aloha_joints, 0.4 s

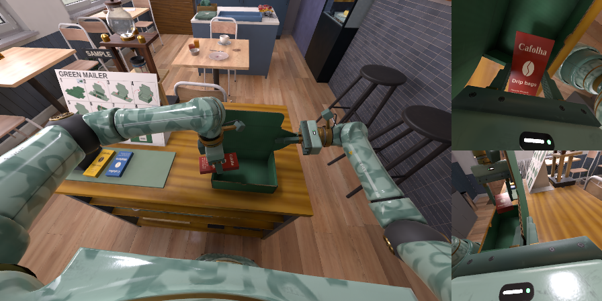R joints 36 31 -20 82 137 -93 -53, 516 -143 951, 4 97 -24, 99 -2 10, 2. L joints 78 27 -82 109 107 -107 38, 426 60 911, 2 -10 -99, -97 -25 1, 60. Torso joints 319. Base. Head 6 53. Camera 147 7 1347, 60 6 -80, 10 -100 0
[1.358, 0.478, -1.426, 1.904, 1.868, -1.873, 0.668, 0.55, 0.632, 0.534, -0.348, 1.432, 2.393, -1.625, -0.933, 0.02, 0.319, 0.000, 0.000, 0.000, 0.099, 0.920]

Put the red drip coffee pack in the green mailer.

[1.339, 0.222, -1.411, 1.654, 1.852, -1.900, 0.448, 0.54, 0.632, 0.536, -0.348, 1.432, 2.394, -1.626, -0.930, 0.00, 0.318, 0.000, 0.000, 0.000, 0.099, 0.919]
